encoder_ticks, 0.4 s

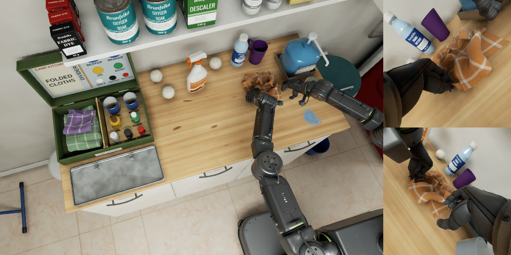R joints 82 20 -79 61 63 -56 26, 707 -74 976, 5 2 -100, 95 32 5, 38, tips 12 14 104, 18 65 105, 4 65 105, -10 65 102, -23 66 92. L joints 84 6 -97 36 73 -47 32, 739 69 918, 1 0 -100, -99 12 0, 0, tips 12 -33 105, 18 -43 106, 2 -38 105, -10 -38 103, -23 -40 92. Torso joints 719. Base. Camera 249 542 2077, 35 -11 -93, -28 -96 1
2977,2271,1144,2743,2760,1412,2348,38,12,14,104,18,65,105,4,65,105,-10,65,102,-23,66,92,3002,2117,947,2461,2879,1511,2414,0,12,-33,105,18,-43,106,2,-38,105,-10,-38,103,-23,-40,92,719,0,0,2048

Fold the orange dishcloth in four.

2976,2272,1144,2744,2759,1412,2349,37,13,14,104,18,64,105,4,65,105,-10,66,102,-23,66,92,3020,2198,945,2581,2859,1521,2426,0,16,-63,90,16,-25,98,5,-31,101,-10,-38,103,-23,-40,92,719,0,0,2048
